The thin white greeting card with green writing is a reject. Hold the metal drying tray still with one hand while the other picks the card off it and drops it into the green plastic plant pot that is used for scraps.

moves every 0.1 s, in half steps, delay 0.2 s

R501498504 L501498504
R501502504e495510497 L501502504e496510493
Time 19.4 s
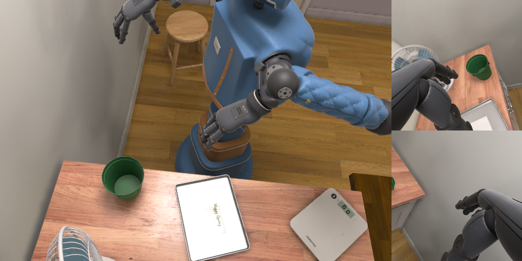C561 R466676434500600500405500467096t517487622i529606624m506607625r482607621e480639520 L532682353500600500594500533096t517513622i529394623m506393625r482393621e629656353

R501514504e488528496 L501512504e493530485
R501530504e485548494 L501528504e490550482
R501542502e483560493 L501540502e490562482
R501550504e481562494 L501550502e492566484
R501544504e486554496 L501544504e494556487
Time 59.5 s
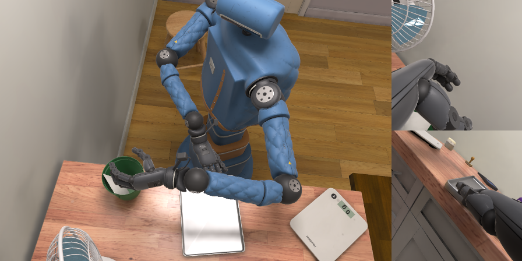C561 R533788368512597478536475410020t558603574i532630609m506650605r478641600e485741470 L462709340431518570571500570062t516493623i527414624m506414624r484414621e587724328

R472450543i501513489r500502498 L503496503
R479464532i501508492m500499500
R489476523i501506494m500499500
R496488512m500504495
Ri500503497
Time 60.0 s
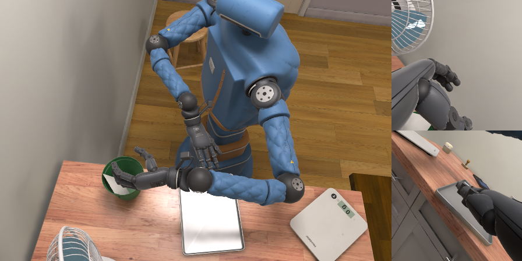C561 R525773379511597480536477410024t558603574i533639601m506649606r478644597e475732478 L464707340431518570572500570062t516493623i527414624m506414624r484414621e588723328

Ri500501498
Ri500500499
Ri500500499m500499500
hold
Ri500499500
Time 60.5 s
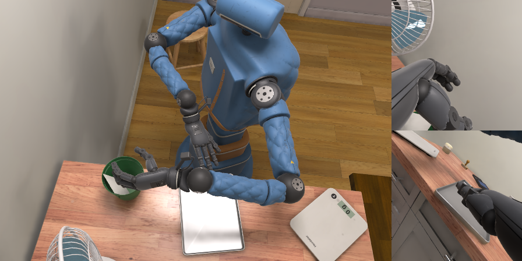C561 R525772380511597480536478409026t558603574i533641598m506650605r478644597e474731479 L464707340431518570572500570062t516493623i527414624m506414624r484414621e588723328

Rm500506493 L500496506
Ri500503496
Rm500506493
hold
Rm500499500
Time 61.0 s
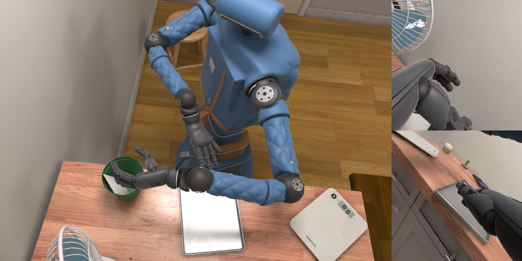C561 R525772380511597480536478409024t558603574i533638603m506649606r478644597e474731479 L463707340431518570572500570062t516493623i527414624m506414624r484414621e588723328

hold
hold
Rm500505494
R501496504
Rm500506493
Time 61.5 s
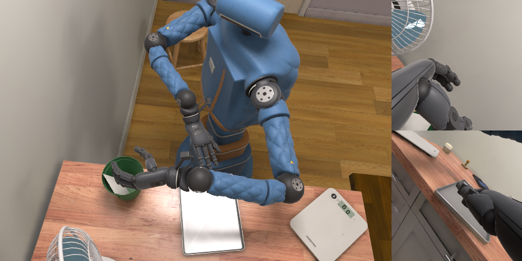C561 R525772380511597480536478410024t558603574i533640601m506647609r478644597e474731479 L463707340431518570572500570062t516493623i527414624m506414624r484414621e588723328

hold
hold
hold
Rm500499500
hold
hold
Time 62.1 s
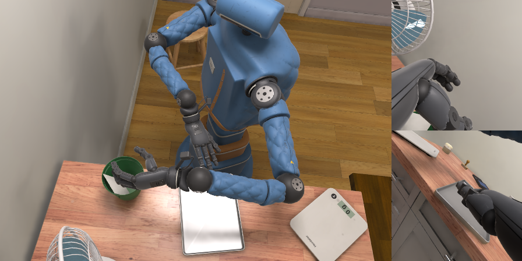C561 R525772380511597480536478410025t558603574i533640601m506650605r478644597e474731479 L463707340431518570572500570062t516493623i527414624m506414624r484414621e588723328

Rm500505493
hold
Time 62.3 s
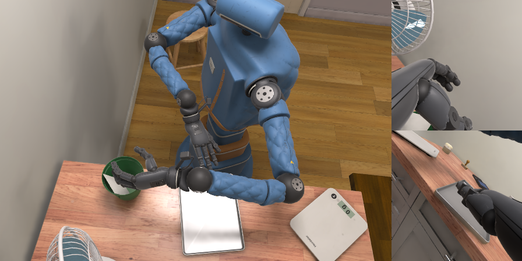C561 R525772380511597480536478409024t558603574i533640601m506647609r478644597e474731479 L463707340431518570572500570062t516493623i527414624m506414624r484414621e588723328

hold
hold
hold
hold
Rm500499500
Rm500503496
done
